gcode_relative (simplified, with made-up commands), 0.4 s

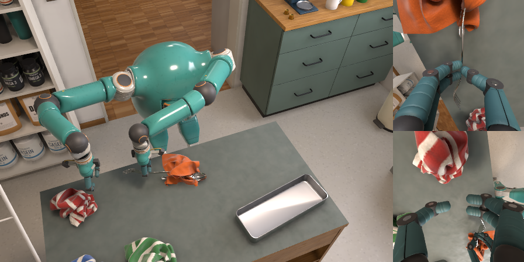R 466 -429 984, -1 1 -100, -97 24 1, 26, tips 0 -22 130, 12 21 131, -12 21 130. L 441 -227 926, -1 0 -100, 96 -26 -1, 0, tips 0 12 145, 12 -1 146, -12 0 145. Base. Camera 1274 -280 2101, -62 20 -76, 32 95 -1

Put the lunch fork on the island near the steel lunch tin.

T1 G91 G1 X-0.6 Y-8.0 Z2.0
T2 G91 G1 X-0.4 Y-10.1 Z-1.0
